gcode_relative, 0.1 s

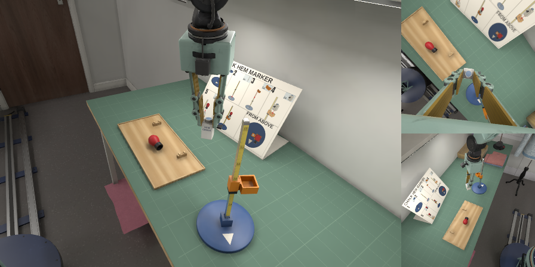R 792 -272 254, 12 3 -99, 68 -73 5, 33. Camera 431 -754 640, 46 66 -60, 84 -54 6

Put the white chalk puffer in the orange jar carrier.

G91 G1 X4.0 Y-13.4 Z4.6 A0.1 B-0.5 C-4.0 S0.0
